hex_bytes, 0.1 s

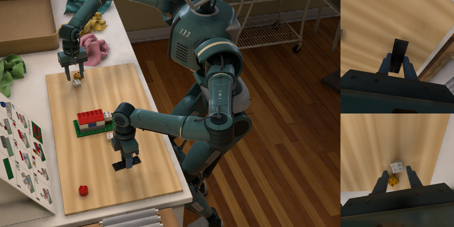R -372 1170 1579, 0 100 1, -89 0 -45, 47. L -118 1155 1080, 0 100 0, 45 0 -89, 31. Base. Camera 2035, 2 66 75, 100 -3 0

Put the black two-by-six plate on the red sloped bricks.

80080080080080080093B7D369A7C37FA800832D64800800800
